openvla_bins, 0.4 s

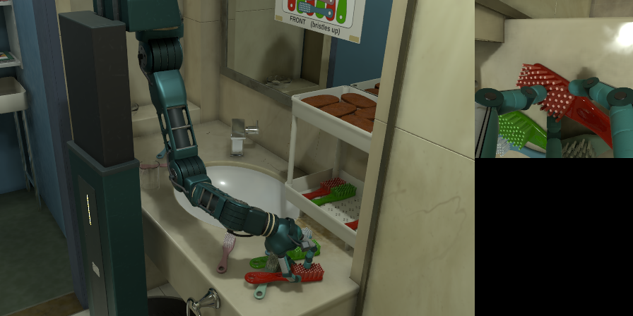R 162 285 1302, 44 78 45, -89 45 10, 35, tips 0 -18 148, 25 14 152, -26 15 152. Base. Camera 855, 3 -90 -43

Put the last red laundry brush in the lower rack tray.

129 108 119 128 128 128 34 128 128 128 128 128 128 128 128 128 128 128 128
